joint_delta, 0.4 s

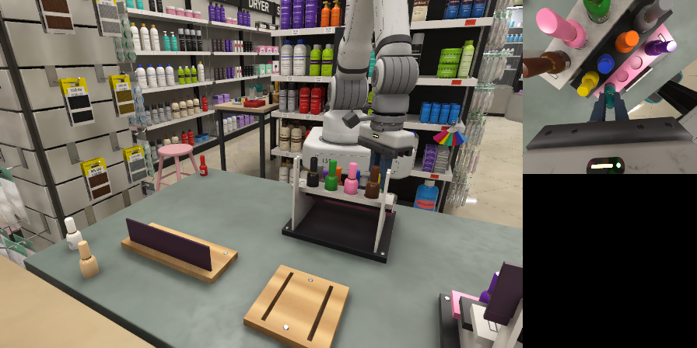R joints -13 18 131 0 31 66, 432 88 105, 0 0 -100, -79 -61 0, 14. Torso joints 487. Base. Camera 1072 13 366, -88 -27 -38, -29 96 -1

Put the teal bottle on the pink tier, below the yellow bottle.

R500502502500496499486 B500500500
